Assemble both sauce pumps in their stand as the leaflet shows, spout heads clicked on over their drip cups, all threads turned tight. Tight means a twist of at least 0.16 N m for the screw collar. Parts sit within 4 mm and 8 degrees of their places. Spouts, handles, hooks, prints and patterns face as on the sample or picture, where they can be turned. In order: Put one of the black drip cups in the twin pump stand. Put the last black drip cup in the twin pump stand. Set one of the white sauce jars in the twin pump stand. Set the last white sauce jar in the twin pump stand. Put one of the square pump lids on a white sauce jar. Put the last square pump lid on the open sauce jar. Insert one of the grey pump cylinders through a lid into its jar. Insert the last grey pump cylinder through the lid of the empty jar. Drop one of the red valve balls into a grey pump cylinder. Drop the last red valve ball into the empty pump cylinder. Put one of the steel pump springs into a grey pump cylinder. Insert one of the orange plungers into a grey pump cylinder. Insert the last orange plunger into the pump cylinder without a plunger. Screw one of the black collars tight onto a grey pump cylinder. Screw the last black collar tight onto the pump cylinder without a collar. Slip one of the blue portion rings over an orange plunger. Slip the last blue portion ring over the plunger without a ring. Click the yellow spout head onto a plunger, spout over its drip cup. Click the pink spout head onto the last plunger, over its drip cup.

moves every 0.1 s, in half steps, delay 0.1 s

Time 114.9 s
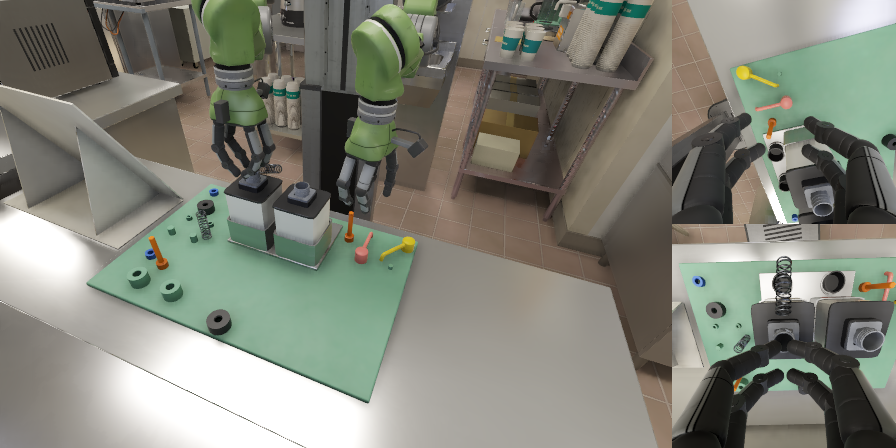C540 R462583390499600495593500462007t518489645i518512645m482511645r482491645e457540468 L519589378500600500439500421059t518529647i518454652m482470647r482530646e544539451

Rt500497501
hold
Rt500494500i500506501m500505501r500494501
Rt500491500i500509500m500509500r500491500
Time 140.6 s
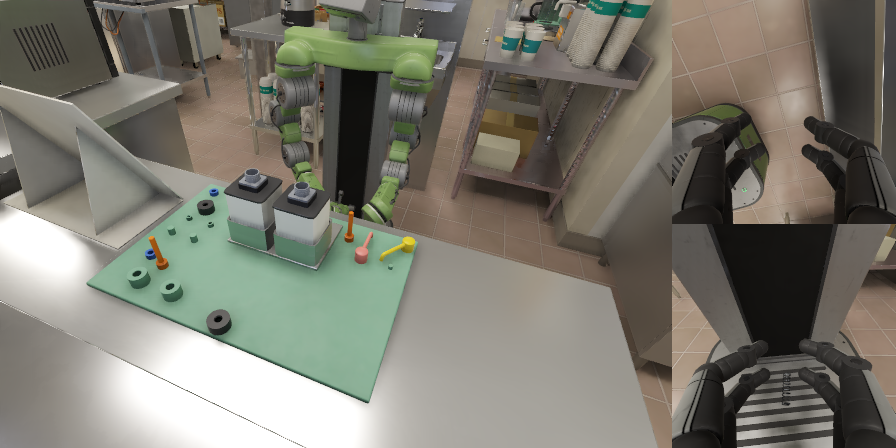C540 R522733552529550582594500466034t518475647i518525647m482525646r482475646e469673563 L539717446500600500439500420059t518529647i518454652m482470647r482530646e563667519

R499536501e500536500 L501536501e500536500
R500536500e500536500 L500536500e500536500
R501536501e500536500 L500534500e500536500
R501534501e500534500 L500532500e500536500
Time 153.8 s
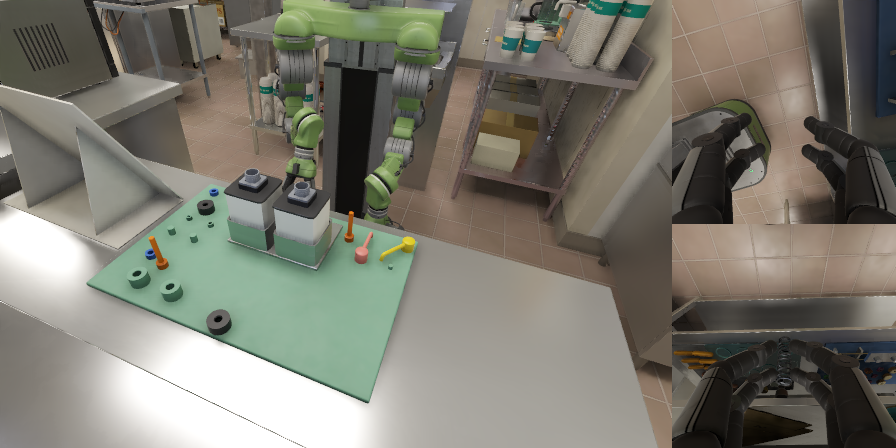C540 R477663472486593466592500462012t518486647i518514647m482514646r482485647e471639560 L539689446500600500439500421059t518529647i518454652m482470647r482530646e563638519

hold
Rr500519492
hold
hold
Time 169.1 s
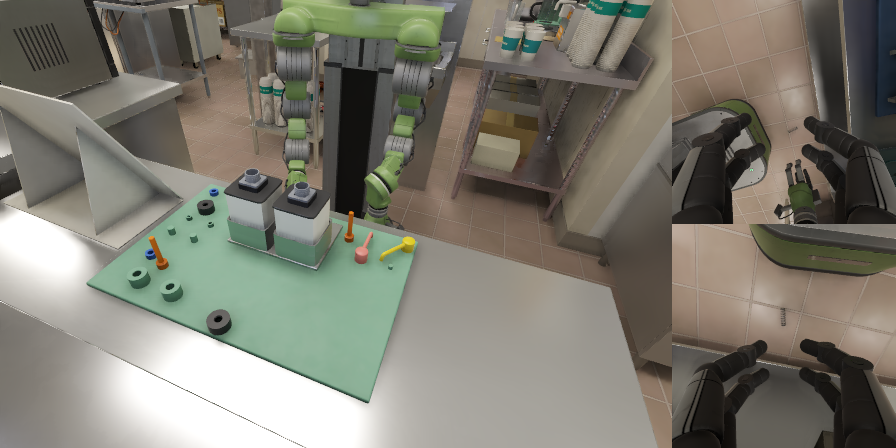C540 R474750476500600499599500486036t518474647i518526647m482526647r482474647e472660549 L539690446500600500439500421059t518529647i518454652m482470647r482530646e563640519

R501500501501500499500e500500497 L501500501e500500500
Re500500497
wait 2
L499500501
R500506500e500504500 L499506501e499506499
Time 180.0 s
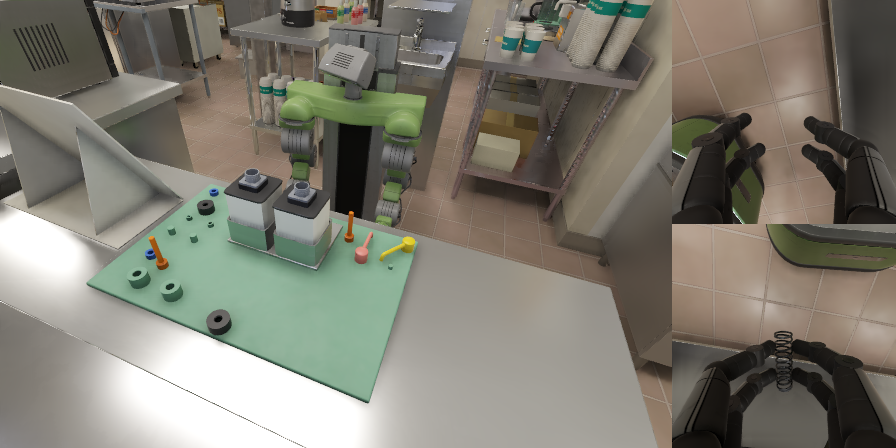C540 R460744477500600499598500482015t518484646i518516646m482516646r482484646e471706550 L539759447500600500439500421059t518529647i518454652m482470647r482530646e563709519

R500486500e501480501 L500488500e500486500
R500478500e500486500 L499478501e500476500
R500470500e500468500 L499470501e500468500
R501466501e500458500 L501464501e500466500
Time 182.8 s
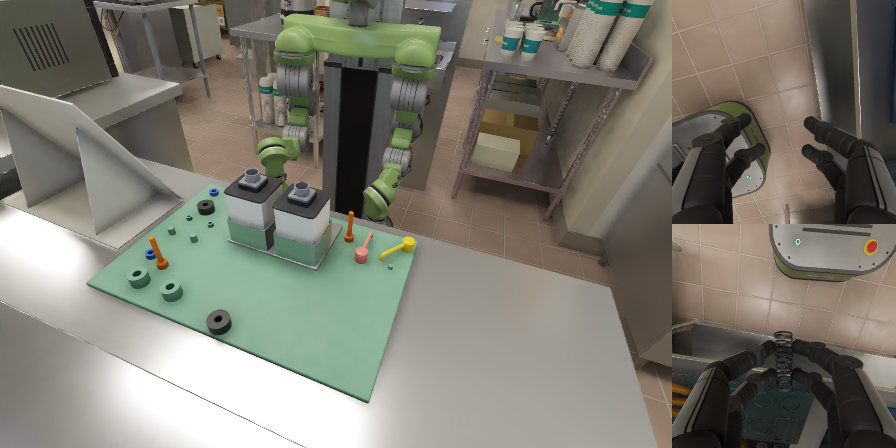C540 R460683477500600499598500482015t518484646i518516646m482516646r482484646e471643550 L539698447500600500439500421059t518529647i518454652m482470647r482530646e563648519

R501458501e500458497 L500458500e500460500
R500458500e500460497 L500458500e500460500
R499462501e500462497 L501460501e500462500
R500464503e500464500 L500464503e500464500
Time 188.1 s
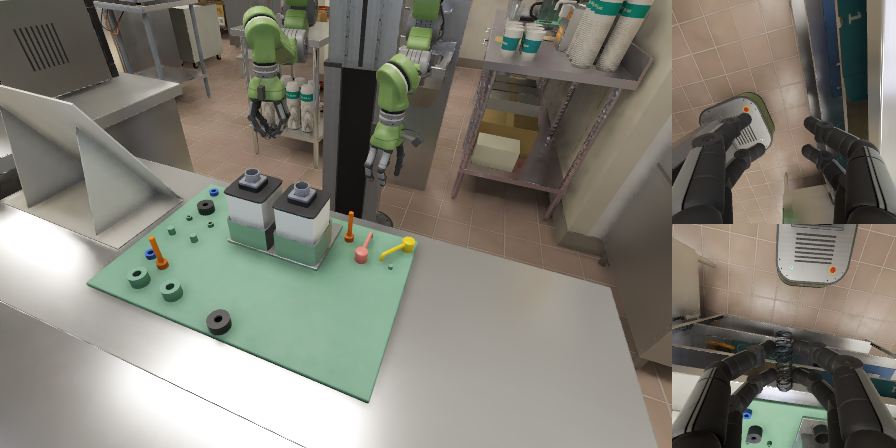C540 R460603477500600499598500482015t518484646i518516646m482516646r482484646e471563550 L539618447500600500439500421059t518529647i518454652m482470647r482530646e563568519

R499470501e500470497 L501470501e500470500
R500466503e500468497 L500466503e500470500
R500468503e500470497 L500468503e500470500
R501470501e500470500 L500470503e500470500
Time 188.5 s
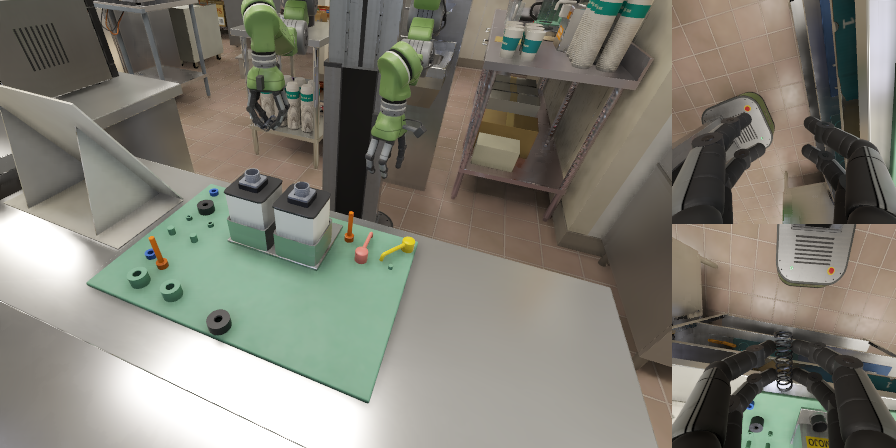C540 R460596477500600499598500482015t518484646i518516646m482516646r482484646e471557550 L539611446500600500439500420059t518529647i518454652m482470647r482530646e563561519

R501470501e500470497 L501470501e500470500
R500468503e500470497 L501468501e499470499
R500468503e500470497 L501468501e499470499
R501470501e500470497 L500470503e500470500
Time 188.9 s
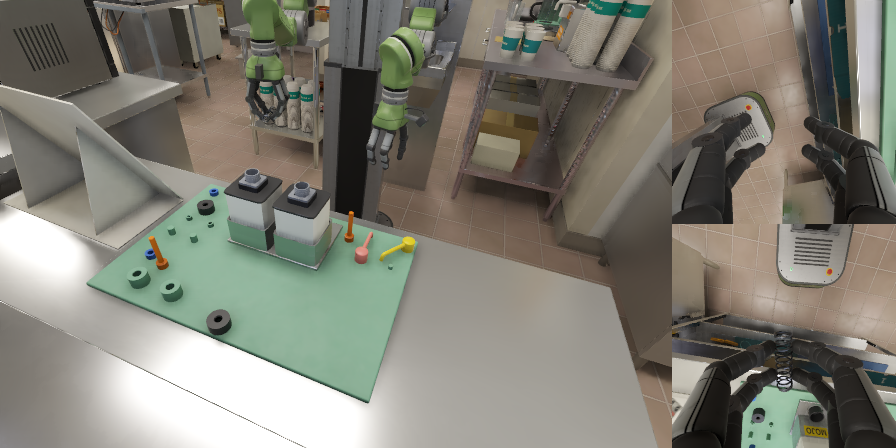C540 R460590477500600499598500482015t518484646i518516646m482516646r482484646e471551550 L539605446500600500439500420059t518529647i518454652m482470647r482530646e563555519

R501470501e500470497 L500472503e500470500
R500470503e500470497 L500470503e500470500
R500470503e499470499 L501468501e500470500
R500470503e500470500 L500470500e500472500
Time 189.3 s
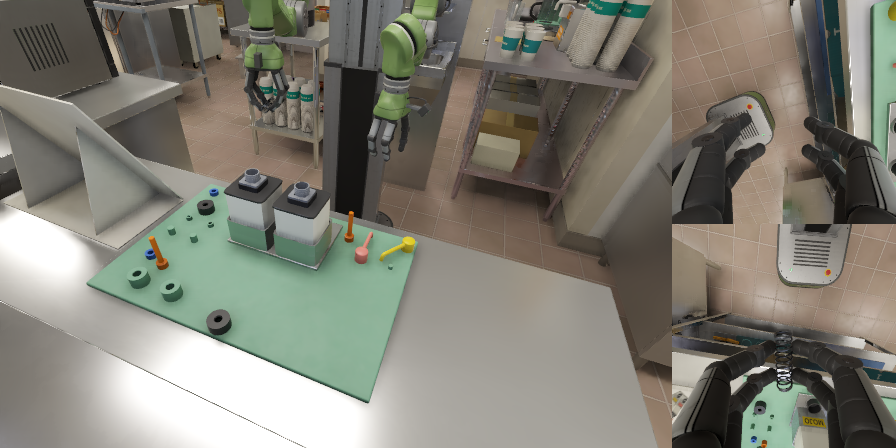C540 R460584477500600499598500482015t518484646i518516646m482516646r482484646e471544550 L539599447500600500439500421059t518529647i518454652m482470647r482530646e563548519

R501470501e500470497 L500472500e500472500
R501470501e500470500 L500470503e500472500
R500470503e500470500 L500468503e500472500
R500472503e500472500 L500472503e500472500
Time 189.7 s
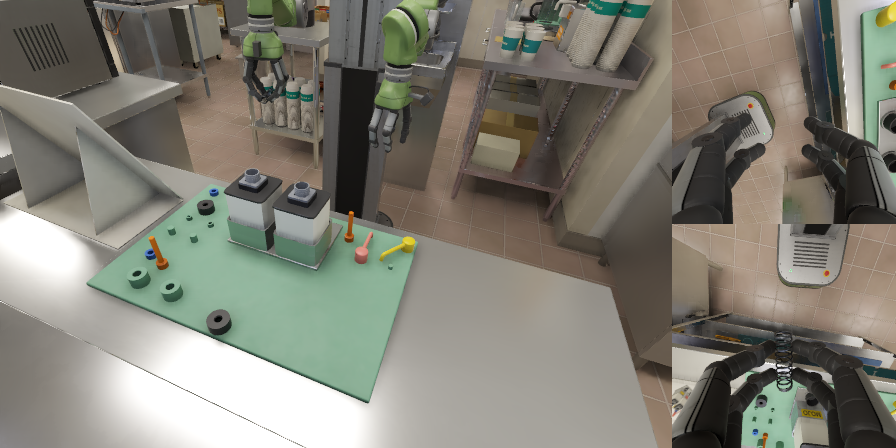C540 R461578477500600499598500482015t518484646i518516646m482516646r482484646e471538550 L539593446500600500439500420059t518529647i518454652m482470647r482530646e563542519

R500478503e499476499 L501478501e500474500
R501486501e500482500 L501486501e500480503
R500492500e500492497
hold
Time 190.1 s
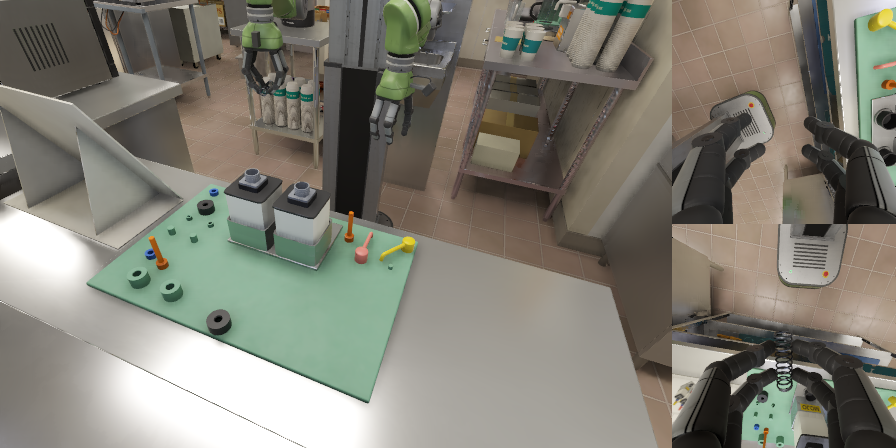C540 R460574477500600499598500482015t518484646i518516646m482516646r482484646e471535550 L539589446500600500439500421059t518529647i518454652m482470647r482530646e563539519

R500498503
Re500498500 Le500498500
L500496503
hold
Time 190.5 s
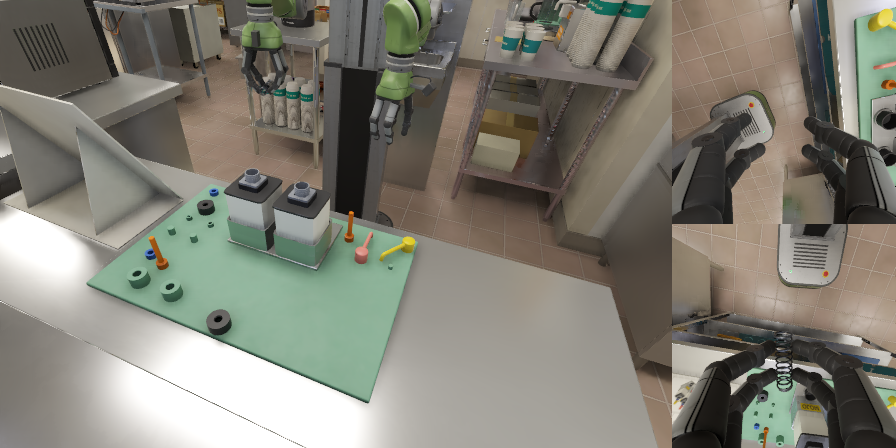C540 R460574477500600499598500482015t518484646i518516646m482516646r482484646e471534550 L539589446500600500439500420059t518529647i518454652m482470647r482530646e563538519

B504501500
B512501500
B522503500
B531504500
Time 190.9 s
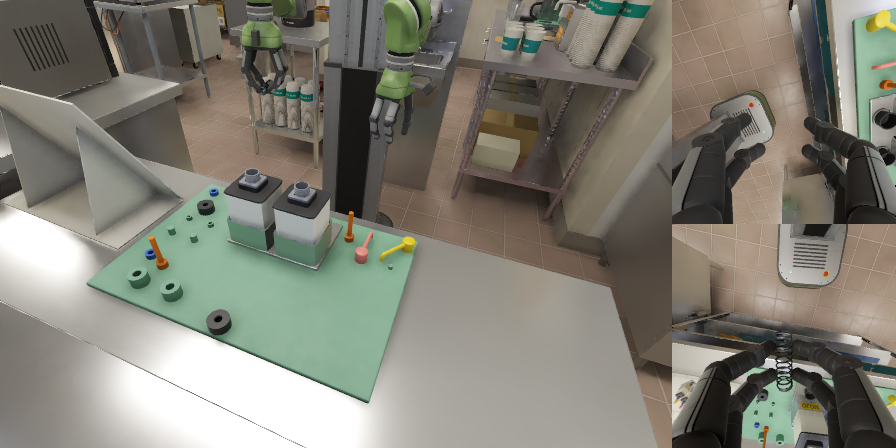C540 R460573475500600499598500482015t518484646i518516646m482516646r482484646e471534546 L539588445500600499439500421059t518529647i518454652m482470647r482530646e563538514

R498504490503500500500 B540505500
B548505501
Ri500491497r500513494 B553507501
R500500497 B555507500
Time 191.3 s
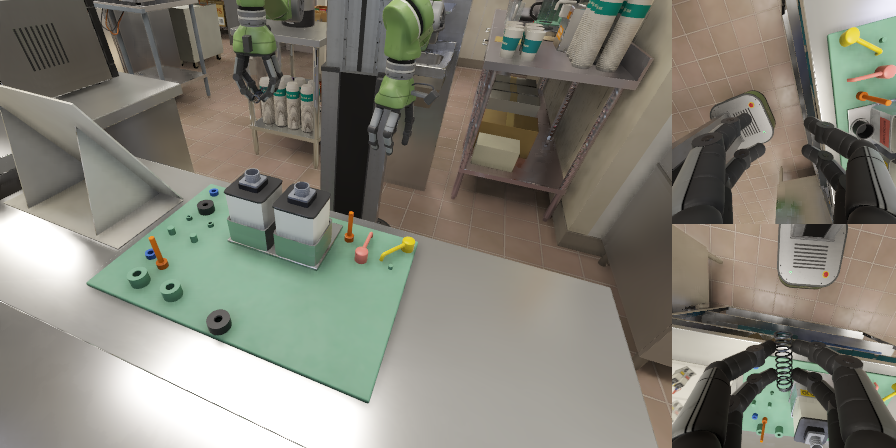C540 R457574456500600500598500483015t518484646i518516646m482516646r482484646e468534526 L536589426500600500439500420059t518529647i518454652m482470647r482530646e560538495

B556507500
B555507500
B553507501
B548506500
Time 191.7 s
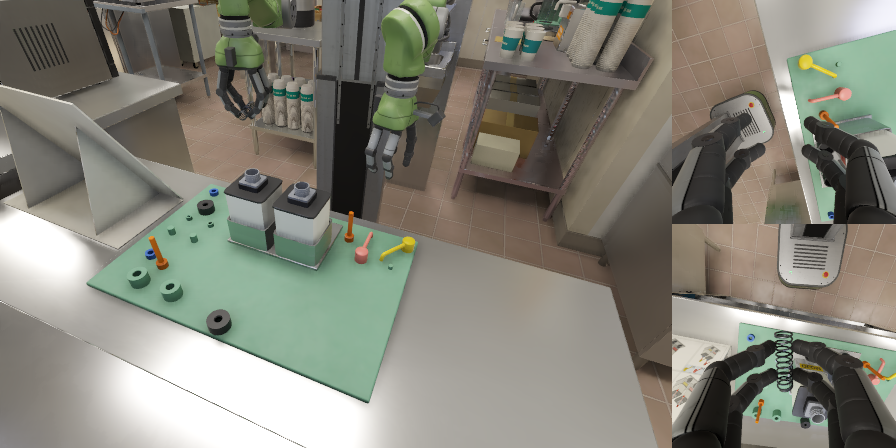C540 R454574432500600500598500483015t518485646i518516646m482516646r482485646e465534502 L533589402500600500439500420059t518529647i518454652m482470647r482530646e557538472

B542505500
B535504500
B526503501
B515502500
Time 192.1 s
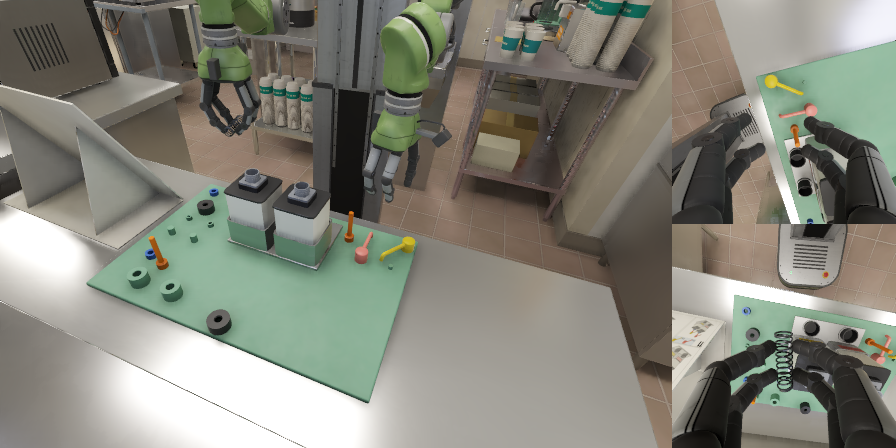C540 R452574415500600500598500483015t518485646i518516646m482516646r482485646e462534488 L531589384500600500440500420059t518529647i518454652m482470647r482530646e555538457

hold
hold
hold
hold
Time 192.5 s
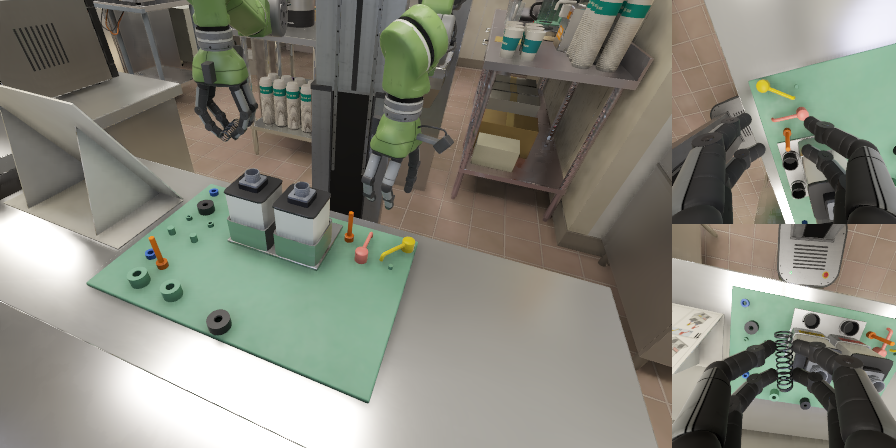C540 R452574413500600500598500483015t518485646i518516646m482516646r482485646e462534486 L530589383500600500440500420059t518529647i518454652m482470647r482530646e555538455

hold
hold
hold
hold
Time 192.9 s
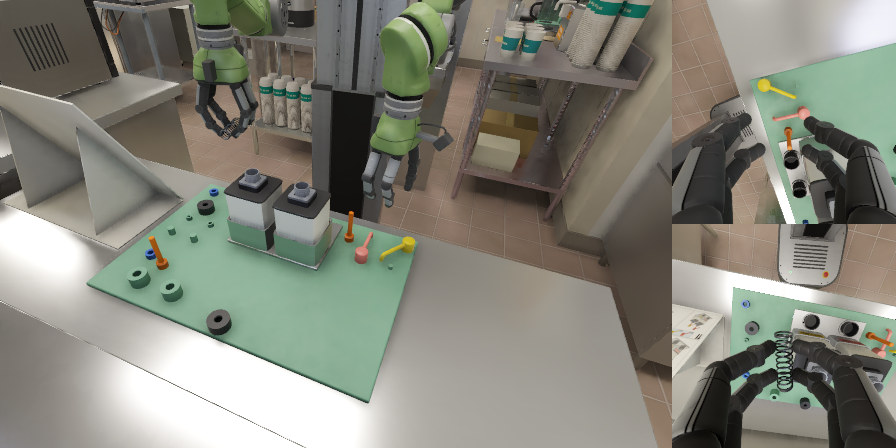C540 R451574413500600500598500483015t518485646i518516646m482516646r482485646e462534486 L530589382500600500440500420059t518529647i518454652m482470647r482530646e554538455

hold
hold
R501498501497494503500
R503496497494488506500 L500500500
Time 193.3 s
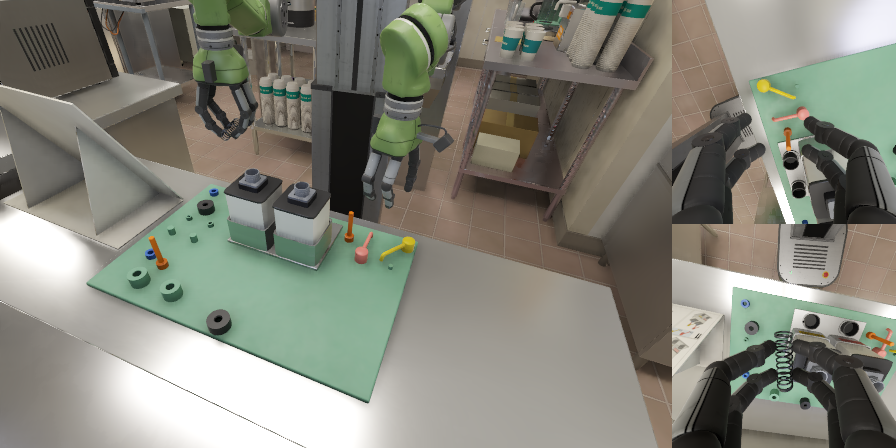C540 R452574413500600500599500483015t518485646i518516646m482516646r482485646e462534486 L530589383500600500440500420059t518529647i518454652m482470647r482530646e554538455

R504494496492482509500e502516507 Le500498497
R507494496489476512500
R507492496489470514500t500507497r500511496
R508490497489468517500
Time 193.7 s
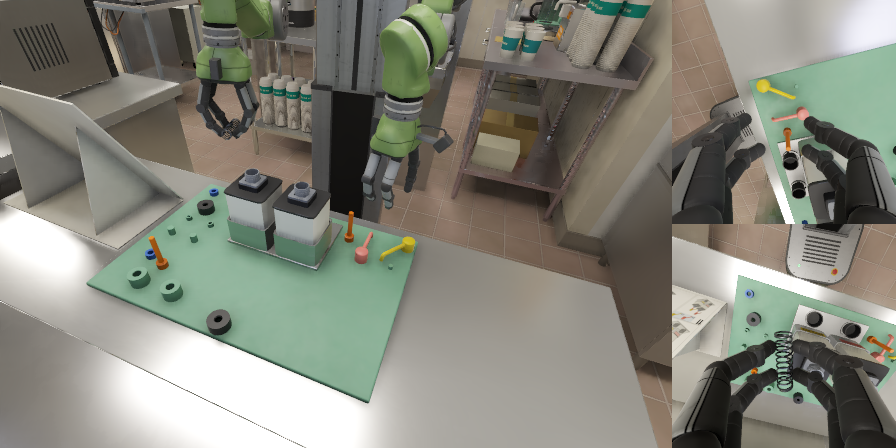C540 R452573411493599493600507498015t518485646i518516646m482516646r482485646e463537489 L530589382500600500440500420059t518529647i518454652m482470647r482530646e554538455

R508492497489468517500
R508492497490468519500
R507492496492470520500
R507494496492470520500
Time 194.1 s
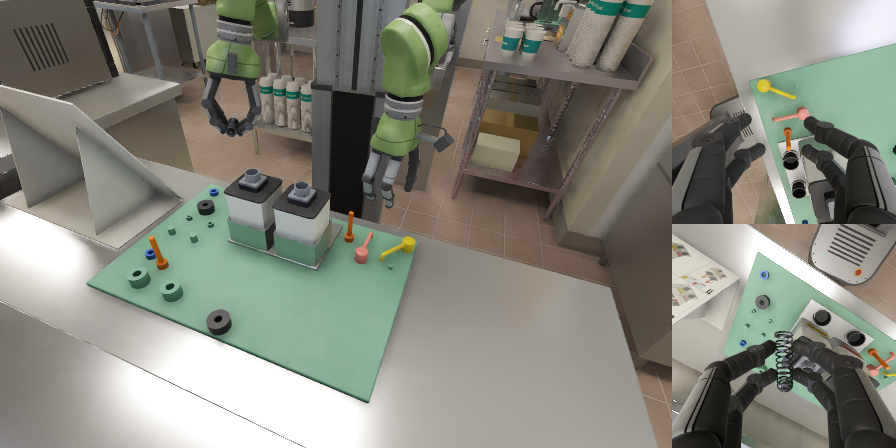C540 R454571410483597483596521520015t518485646i518516646m482516646r482485646e463539493 L530589382500600500440500420059t518529647i518454652m482470647r482530646e554538455

R507494496492470520500
R507494496493470521500
R507494496493470521500
R508494497495470523500
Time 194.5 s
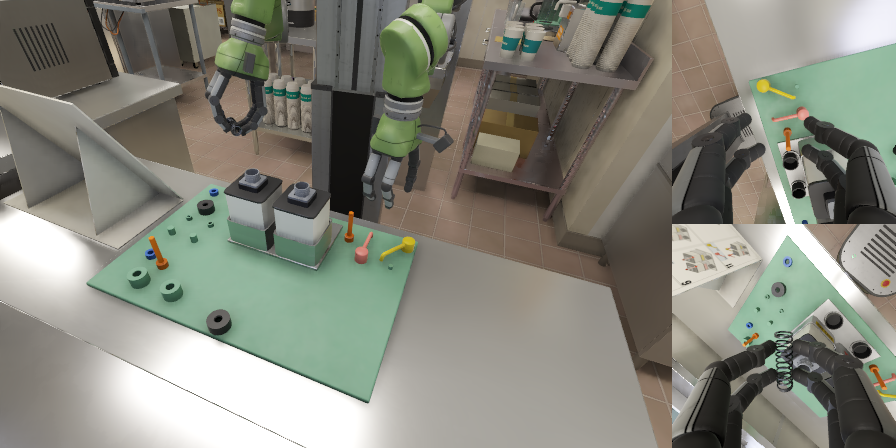C540 R455570408473592473585536539015t518485646i518516646m482516646r482485646e463541497 L530589382500600500440500420059t518529647i518454652m482470647r482530646e554538455

R508494497496472524500
R507496496496472524500
R507496496496472524500
R507496496498474526500
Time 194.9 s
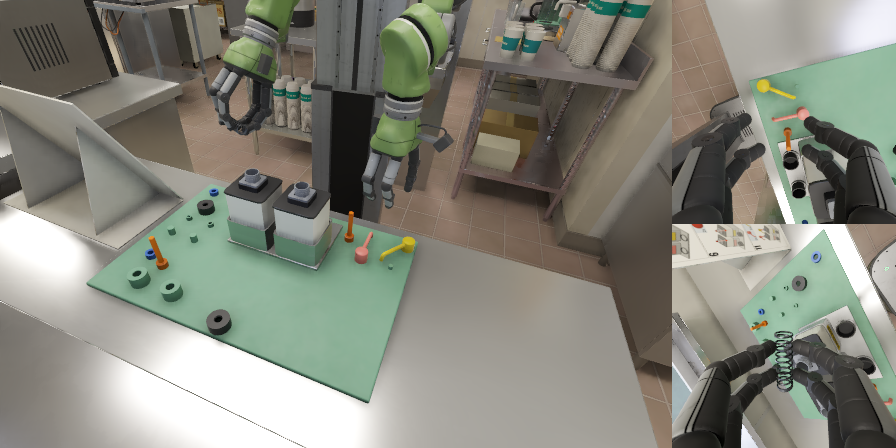C540 R456569407464586464567551554015t518485646i518516646m482516646r482485646e461542500 L530589382500600500440500420059t518529647i518454652m482470647r482530646e554538455

R507498496498474528500
R507500496498474528500i500489496
R507498496499474527500
R507498496499476527500
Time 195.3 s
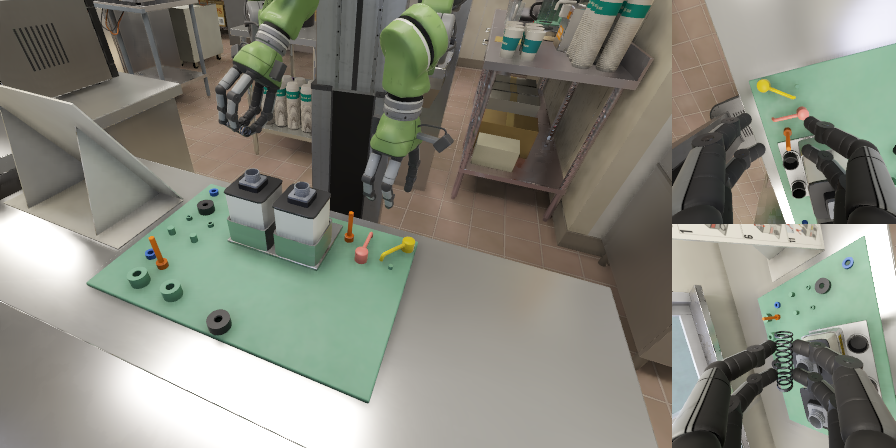C540 R457568405455577455543563564015t518485646i518516646m482516646r482485646e459542503 L530589382500600500440500420059t518529647i518454652m482470647r482530646e554538455

R507500496501476528500
R507500496502478530500
R507500496501478531500
R507500496502480532500
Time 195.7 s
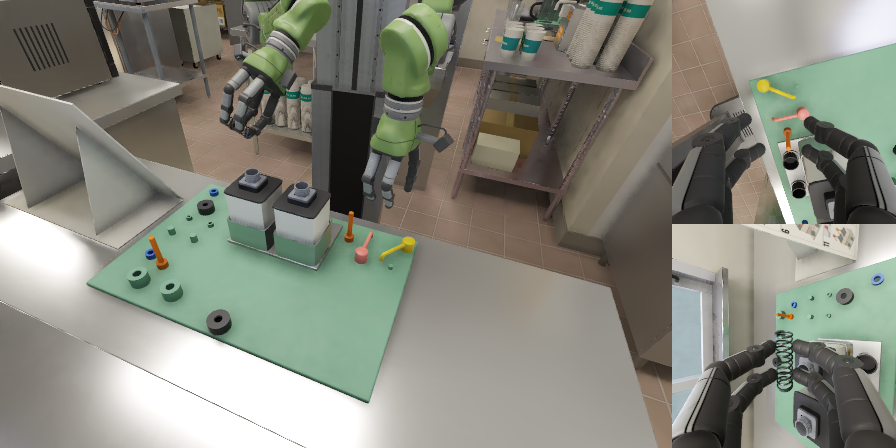C540 R458568403448567447518569570015t518485646i518516646m482516646r482485646e457543504 L530589382500600500440500420059t518529647i518454652m482470647r482530646e554538455

R507502496503480531500
R508502494503480531500
R508502494503482534500
R507502496503484534500
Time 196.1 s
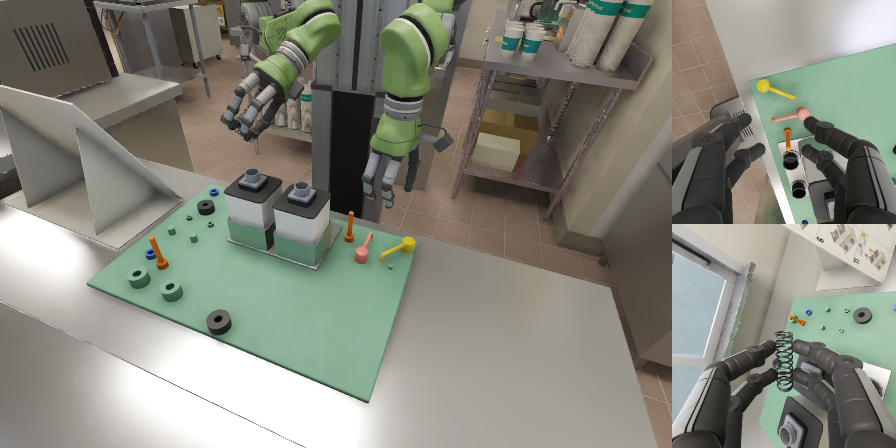C540 R460568402443557441494568573015t518485646i518516646m482516646r482485646e456543504 L530589382500600500440500420059t518529647i518454652m482470647r482530646e554538455

R506504494505484532500
R506504494505484532500
R507504496506486534500
R507506496506486534500
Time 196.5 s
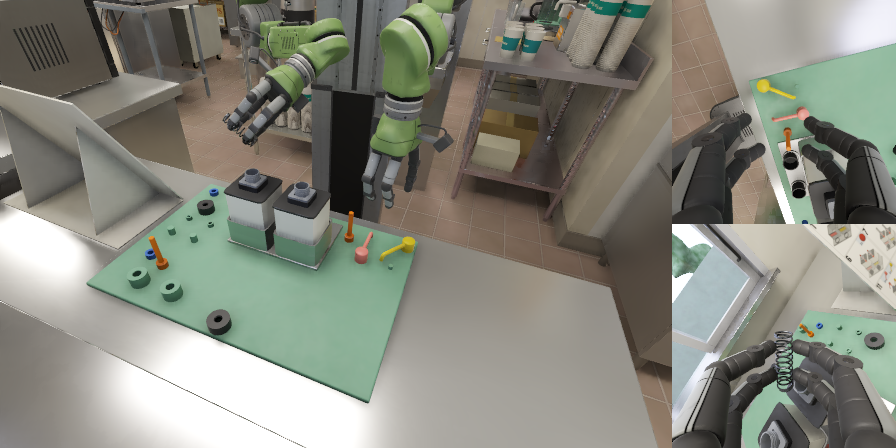C540 R461569400437543435466560573015t518485646i518516646m482516646r482485646e456544503 L530589382500600500440500420059t518529647i518454652m482470647r482530646e554538455

R507506496505488535500
R507506496505490535500
R506506494508490535500
R506506494508490535500
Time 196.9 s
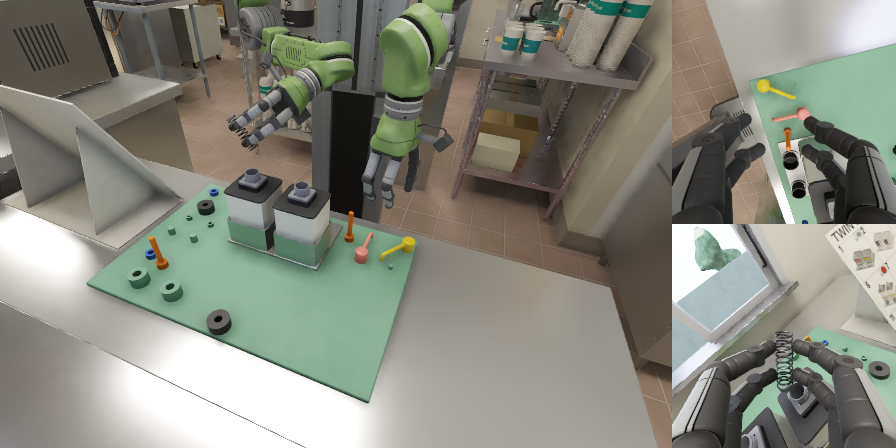C540 R462570398433529432446545572015t518485646i518516646m482516646r482485646e456546501 L530589382500600500440500420059t518529647i518454652m482470647r482530646e554538455

R507506496506492537500
R507506496506494537500
R506506494508496535500
R506508494508496535500
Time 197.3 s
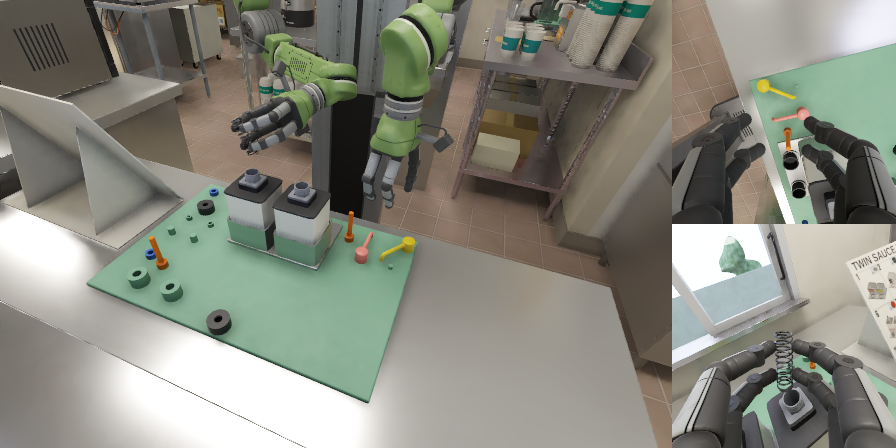C540 R463571397431515429433524570015t518485646i518516646m482516646r482485646e458548498 L530589382500600500440500420059t518529647i518454652m482470647r482530646e554538455

R506508494508496532500
R506506494508498530500
R504508499505498521500
R503512500503500514500
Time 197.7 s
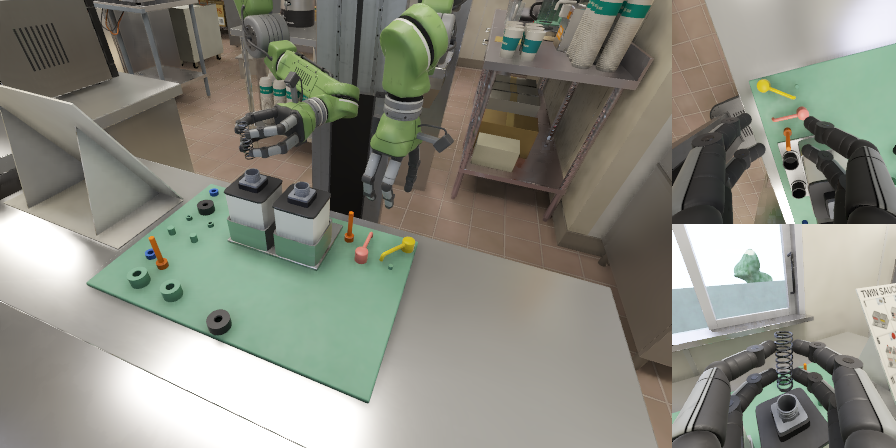C540 R464572395430503428429504570015t518485646i518516646m482516646r482485646e460549496 L530589382500600500440500420059t518529647i518454652m482470647r482530646e554538455

R501514501502500507500
R500514503
R500508503
hold
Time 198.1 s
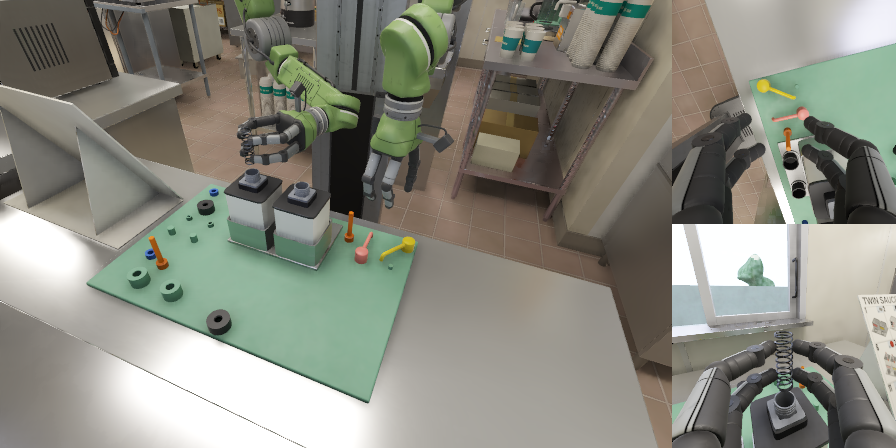C540 R465575395430500428428500570015t518485646i518516646m482516646r482485646e461550495 L530589382500600500440500420059t518529647i518454652m482470647r482530646e554538455

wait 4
R500498503
hold
hold
R499504501
R499508501
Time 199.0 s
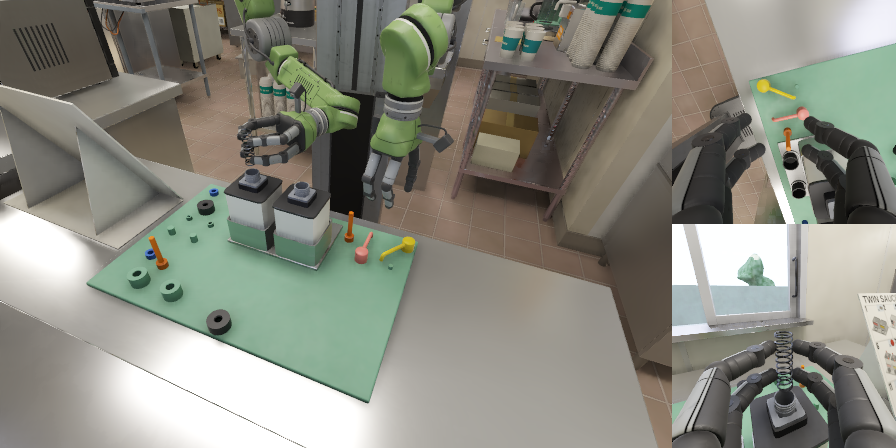C540 R464575395430500428428500570015t518485646i518516646m482516646r482485646e461550495 L530589382500600500440500420059t518529647i518454652m482470647r482530646e554538455

R501512501
R501512501
R500508503
R500506503
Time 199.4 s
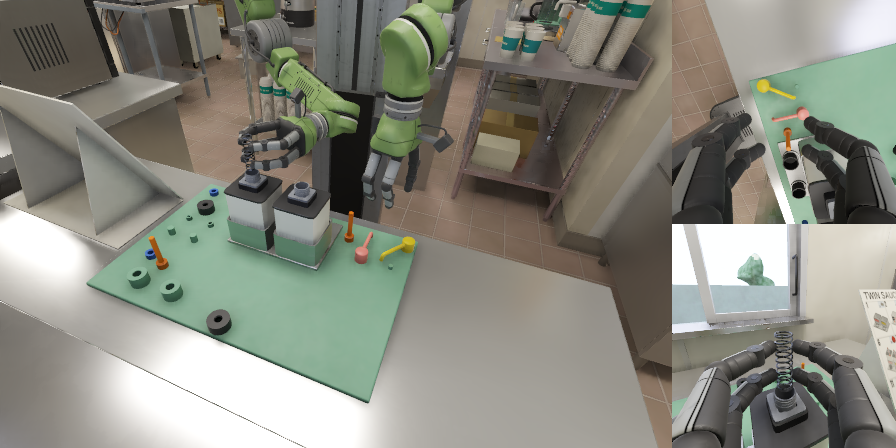C540 R464578395430500428428500570015t518485646i518516646m482516646r482485646e461551495 L530589382500600500440500420059t518529647i518454652m482470647r482530646e554538455

hold
hold
hold
R499502501
R499504501
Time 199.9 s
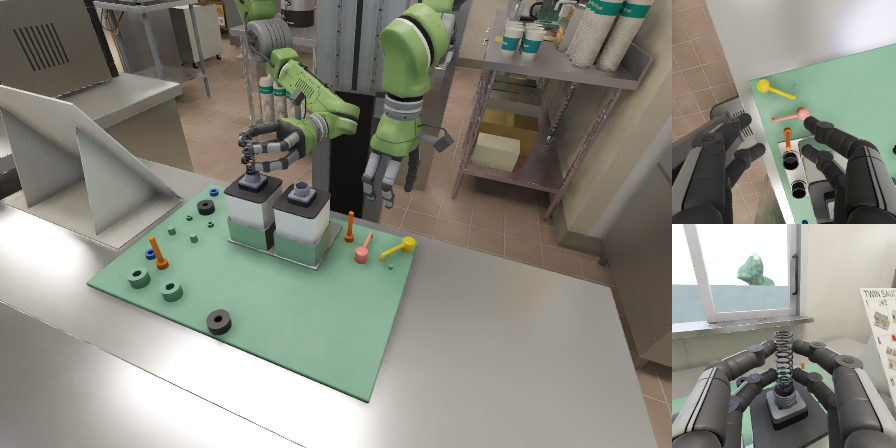C540 R464579395430500428428500570015t518485646i518516646m482516646r482485646e462551494 L530589382500600500440500420059t518529647i518454652m482470647r482530646e554538455

R500506503
R501506501
R501508501
R500508503
